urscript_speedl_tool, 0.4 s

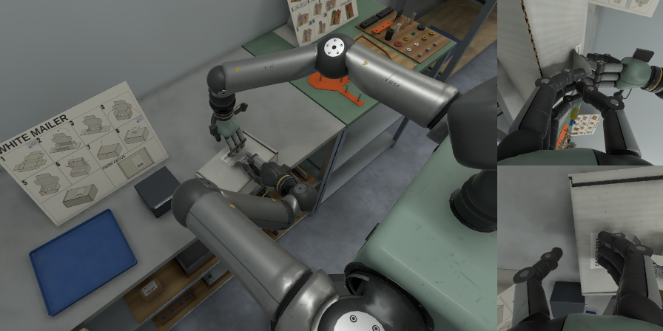R -89 863 666, -2 100 1, 76 2 -65, 56, tips 0 -37 145, 23 35 146, 0 36 147, -23 36 147. L -5 836 571, -58 36 73, -28 -93 23, 0, tips 0 2 143, 23 -1 145, 0 -12 146, -23 1 144. Base. Camera 961, -1 83 56, 100 2 0

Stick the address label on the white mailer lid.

speedl(in_tool([0.001, 0.000, 0.019, 0.00, 0.00, 0.00]), a=5) # right
rq_move(141) # right
set_thumb([0.000, 0.000, 0.000]) # right
set_index([0.000, 0.000, 0.000]) # right
set_middle([0.000, 0.000, 0.000]) # right
set_ring([0.000, 0.000, 0.000]) # right
speedl(in_tool([0.000, 0.000, -0.001, 0.00, 0.00, 0.00]), a=5) # left
rq_move(255) # left
set_thumb([0.000, 0.011, 0.005]) # left
set_index([0.000, 0.000, 0.000]) # left
set_middle([0.000, -0.010, 0.005]) # left
set_ring([0.000, 0.000, 0.000]) # left
set_base([0.000, 0.000, 0.000])
